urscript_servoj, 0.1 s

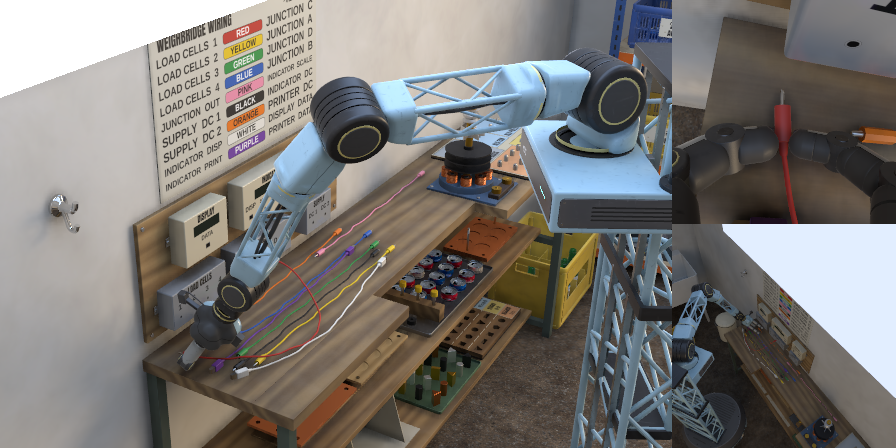R joints -23 85 -24 81 47 -6 90, 863 -20 809, 46 -31 -83, -42 -90 11, 7, tips 0 -16 158, 30 124 158, 0 14 161, -30 128 154. Torso joints 797. Base. Camera 537 1766 2041, 1 -89 -45, -100 -1 1
servoj([-0.3939, 1.4899, -0.4168, 1.4090, 0.8196, -0.1066, 1.5752])
rq_move(243)
set_thumb([0.000, -0.016, 0.158])
set_index([0.030, 0.124, 0.158])
set_middle([0.000, 0.014, 0.161])
set_ring([-0.030, 0.128, 0.154])
set_torso([0.797])
set_base([0.000, 0.000, 0.0000])

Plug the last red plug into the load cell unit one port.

servoj([-0.3749, 1.4852, -0.3908, 1.4124, 0.8094, -0.1284, 1.5767])
rq_move(255)
set_thumb([0.000, -0.015, 0.156])
set_index([0.030, 0.123, 0.159])
set_middle([0.000, 0.009, 0.158])
set_ring([-0.030, 0.123, 0.159])
set_base([0.000, 0.000, 0.0004])
